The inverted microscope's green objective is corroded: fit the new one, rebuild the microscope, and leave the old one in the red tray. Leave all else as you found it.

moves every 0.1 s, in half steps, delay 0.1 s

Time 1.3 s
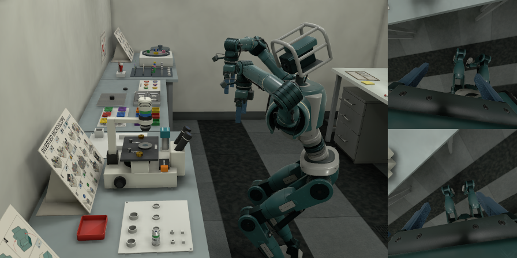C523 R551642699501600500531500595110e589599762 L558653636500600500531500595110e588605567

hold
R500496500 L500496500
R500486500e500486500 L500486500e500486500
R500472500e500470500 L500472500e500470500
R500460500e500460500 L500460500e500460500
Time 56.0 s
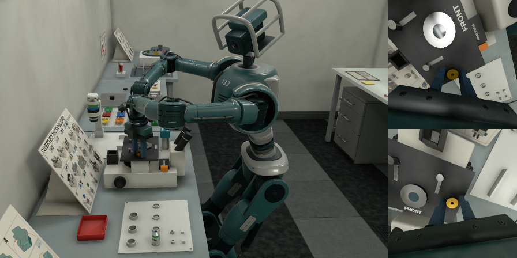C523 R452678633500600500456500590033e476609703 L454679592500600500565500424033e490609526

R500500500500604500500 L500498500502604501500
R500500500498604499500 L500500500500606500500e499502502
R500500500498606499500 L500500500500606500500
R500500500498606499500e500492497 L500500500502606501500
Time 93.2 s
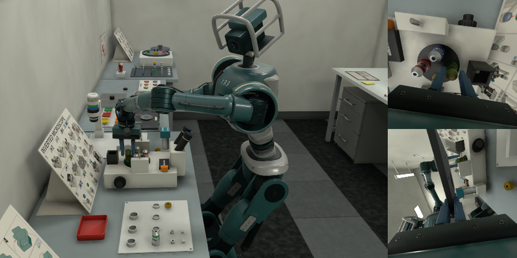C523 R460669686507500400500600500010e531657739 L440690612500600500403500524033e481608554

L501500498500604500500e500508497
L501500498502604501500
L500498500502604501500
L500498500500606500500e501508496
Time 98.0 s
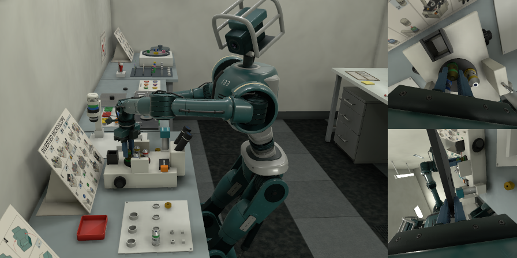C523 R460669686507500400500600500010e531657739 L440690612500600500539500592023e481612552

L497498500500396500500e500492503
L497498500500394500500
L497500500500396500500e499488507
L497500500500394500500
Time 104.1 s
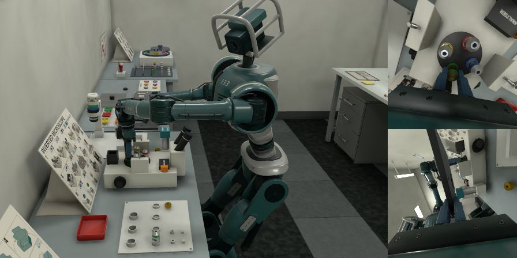C523 R460669686507500400500600500010e531657740 L440690612500600501553500415023e481615550

Re501506496 L500488500498394499500e499490504
Re501508496 L500488500498394499500e500490503
L500488500498394499500e500490503
L500488500498394499500e500490503
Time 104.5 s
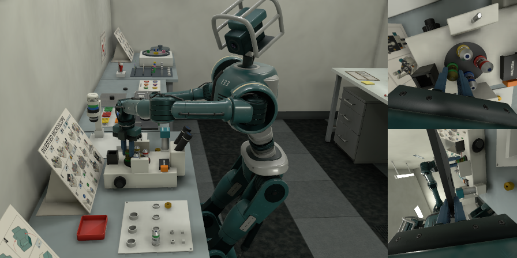C523 R460669686507500400500600500010e531657740 L440690612500600501598500479023e481614551

L500488500498396499500e500490503
L499488502498396499500e501486506
L499488502498396499500
L499488502498396499500
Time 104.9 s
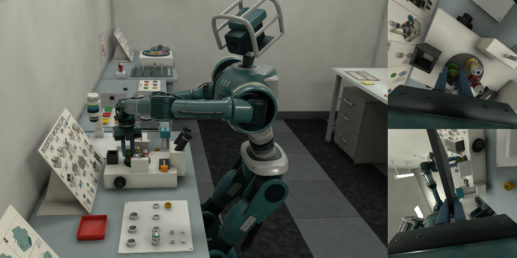C523 R460669686507500400500600500010e531657740 L440690612500600500584500554023e481613551

L499488502500396500500
L499488502500394500500e500488503
L499488502500394500500e501482506
L499488502500396500500e501482506
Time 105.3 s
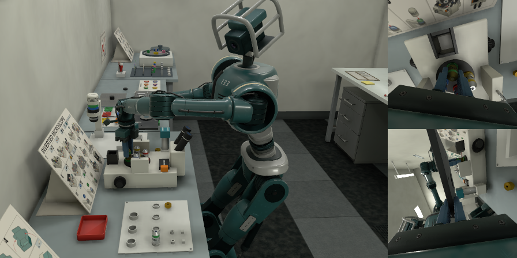C523 R460669686507500400500600500010e531657740 L440690612500600500520500598023e481611552

L499488502500394500500e499484507
L499488502500394500500
L499488502500394500500
L499488502500396500500
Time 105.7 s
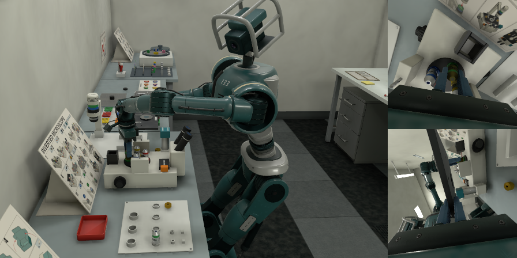C523 R460669686507500400500600500010e531657740 L440690612500600500436500577023e481609553

L499490502500396500500e502484504
L500490500498394499500e502482507
L503502500500396497500e501486508
L501502498498402499500
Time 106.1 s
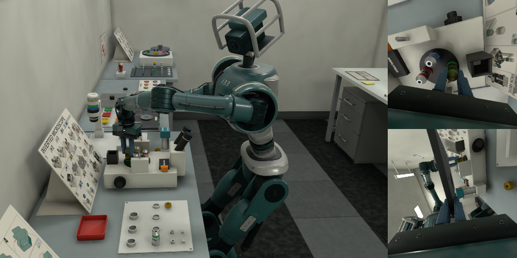C523 R460670686507500400500600500010e531657740 L440689612500600500402500519023e481606554

L501500498500438500500
hold
L501498498500498500500
hold
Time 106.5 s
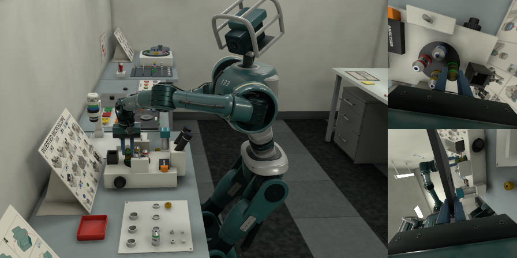C523 R460669686507500400500600500010e531657739 L440689612500600500400500491023e482605554

L502496501
L502478501
L501454498
L502426494500502500500
L502412484500506500500
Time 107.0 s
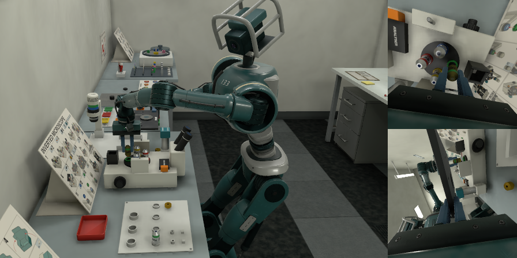C523 R460669686507500400500600500010e531657739 L440682612500600500400500492023e483601553

L497428452500518500500e517462455
L494458417501532498500e520474435
L491482397501538498500
L491496391500540500500
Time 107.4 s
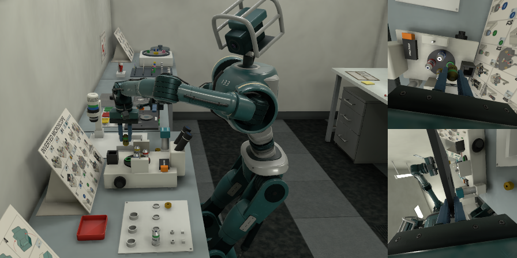C523 R460669686507500400500600500010e531657739 L439669599500600501400500509023e487595540

L489506393500542500500
L487512393500542500500e526514434
L484518394502544501500e525516441
L483526398500544503500e522524449
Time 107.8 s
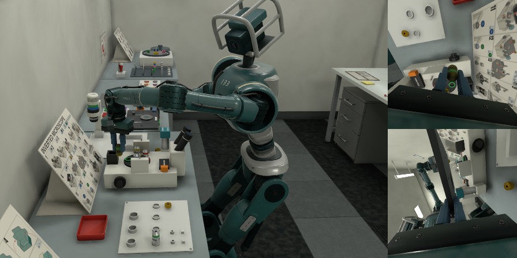C523 R460669686507500400500600500010e531657739 L436671575501600501408500539023e492598525

L480534398499544502500e520528458
L478540402499544502500e515528468
L477546406500544500500
L476550408502546501500
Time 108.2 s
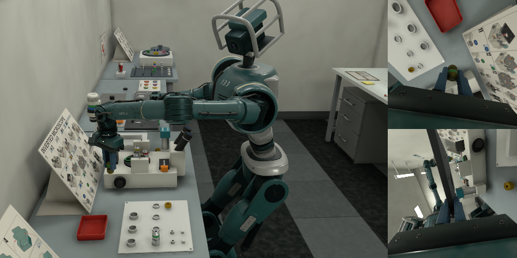C523 R460669686507500400500600500010e531657740 L431679553500600500426500567023e496605517

L474552406500546503500
L474552406500544503500
L475548412499542502500
L477546419499540502500e490536513
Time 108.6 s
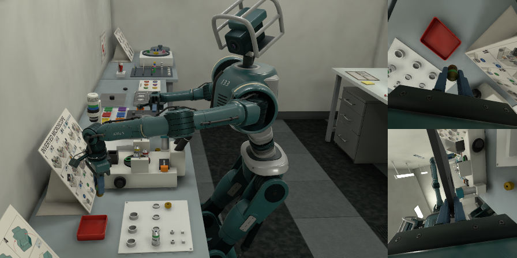C523 R460669686507500400500600500010e531657740 L425691532501600501452500588023e496615515

L482534438500532503500e490526513
L488522457500522503500
L494510478499512502500
L499502494
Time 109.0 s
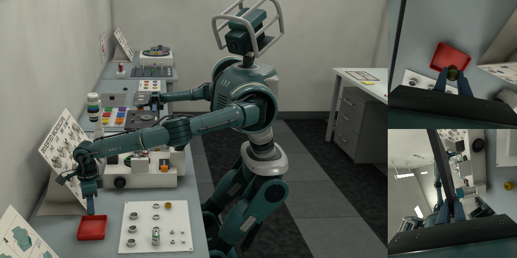C523 R460669686507500400500600500010e531657740 L422698520500600501472499596023e494620518

hold
hold
L501514498
L503532500
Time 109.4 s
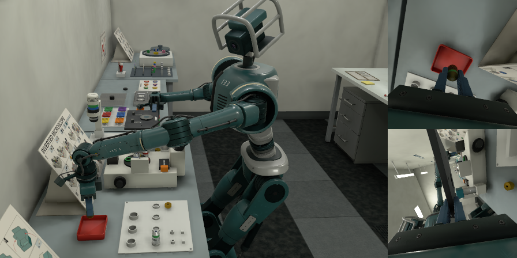C523 R460669686507500400500600500010e531657740 L422698520500600500473500596023e494621518

L507546501
L507550501
L504542501
L503528500
